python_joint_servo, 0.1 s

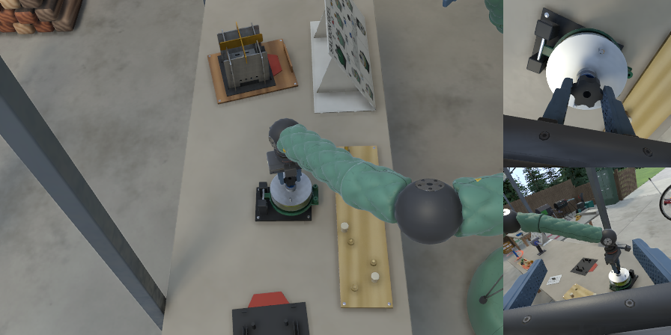R joints 34 26 -8 129 -103 65 -3, 687 -110 561, 44 89 -7, 89 -45 -12, 110. L joints 99 32 -126 76 106 -61 157, 928 266 151, 0 0 -100, -87 -50 0, 37. Torso joints 860. Camera 589 1027 1484, 29 -48 -83, -92 -37 -10
right.servo_j([0.587, 0.447, -0.139, 2.254, -1.792, 1.128, -0.059])
right.gripper.move(0.110)
left.servo_j([1.720, 0.564, -2.208, 1.328, 1.855, -1.065, 2.745])
left.gripper.move(0.037)
torso.move(0.860)

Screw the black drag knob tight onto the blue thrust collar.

right.servo_j([0.587, 0.447, -0.140, 2.252, -1.792, 1.128, -0.060])
left.servo_j([1.714, 0.562, -2.206, 1.323, 1.853, -1.062, 2.743])
left.gripper.move(0.031)
